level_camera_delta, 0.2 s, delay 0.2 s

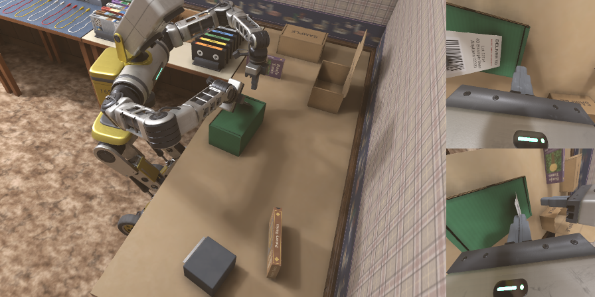R 96 814 970, 35 69 63, 33 -72 61, 0. L 165 832 1078, 2 100 -1, 48 0 88, 0. Base. Camera 1009, 3 75 66, 100 -4 0

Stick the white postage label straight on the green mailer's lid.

R488534477512500493500 L489513469500500500500 B500500500
